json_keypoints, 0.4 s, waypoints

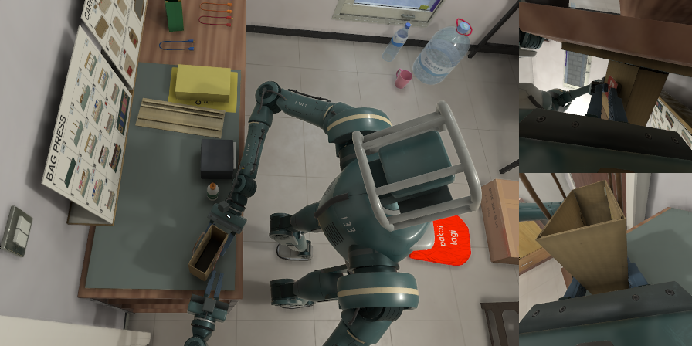R 435 49 78, 41 82 -40, 89 -45 1, 56. L 419 136 64, -23 -96 -13, 97 -24 3, 12. Base. Camera 436 310 1259, -11 -40 -91, -99 0 12
{"right": {"points": [385.5, -49.1, 126.8, 400.7, 66.0, 78.1, 468.9, 32.0, 78.6]}, "left": {"points": [447.0, 251.4, 79.7, 434.8, 131.9, 64.6, 403.5, 139.6, 63.6]}, "base": [0.0, 0.0, 0.000]}

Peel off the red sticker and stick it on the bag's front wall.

{"right": {"points": [385.6, -49.0, 126.8, 402.0, 65.5, 78.1, 467.8, 32.7, 78.6]}, "left": {"points": [443.0, 228.5, 88.0, 431.1, 108.9, 73.1, 399.8, 116.5, 72.1]}, "base": [0.1, -0.1, 0.000]}
